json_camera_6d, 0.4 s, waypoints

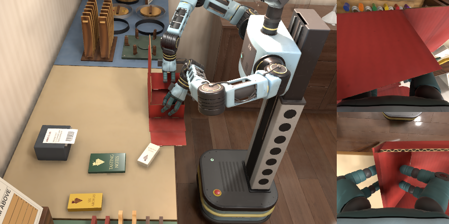R -2 -146 1598, -5 76 65, 7 65 -75, 30, tips 19 -26 111, 19 19 108, -19 20 108, -19 -26 111. L -9 -6 1451, -52 79 32, 12 43 -89, 0, tips 18 9 129, 19 -5 126, -19 -2 124, -19 12 130. Base. Camera 1803, 5 -75 -66
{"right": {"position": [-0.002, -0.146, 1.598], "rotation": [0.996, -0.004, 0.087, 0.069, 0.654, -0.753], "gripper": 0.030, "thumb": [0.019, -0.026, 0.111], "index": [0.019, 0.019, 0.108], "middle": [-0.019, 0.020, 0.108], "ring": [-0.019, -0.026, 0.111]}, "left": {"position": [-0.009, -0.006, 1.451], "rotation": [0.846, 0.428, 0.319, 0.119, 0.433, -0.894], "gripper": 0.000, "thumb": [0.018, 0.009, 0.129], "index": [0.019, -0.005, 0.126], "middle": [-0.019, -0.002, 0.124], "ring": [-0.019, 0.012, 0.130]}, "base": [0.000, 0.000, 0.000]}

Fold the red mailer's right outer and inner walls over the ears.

{"right": {"position": [-0.003, -0.134, 1.614], "rotation": [0.996, -0.003, 0.090, 0.069, 0.659, -0.749], "gripper": 0.000, "thumb": [0.019, -0.012, 0.104], "index": [0.019, 0.003, 0.101], "middle": [-0.019, 0.003, 0.101], "ring": [-0.019, -0.007, 0.102]}, "left": {"position": [-0.009, -0.002, 1.453], "rotation": [0.851, 0.419, 0.317, 0.119, 0.435, -0.892], "gripper": 0.000, "thumb": [0.019, 0.001, 0.125], "index": [0.019, 0.005, 0.122], "middle": [-0.019, 0.005, 0.122], "ring": [-0.019, -0.006, 0.121]}, "base": [0.000, 0.000, 0.000]}
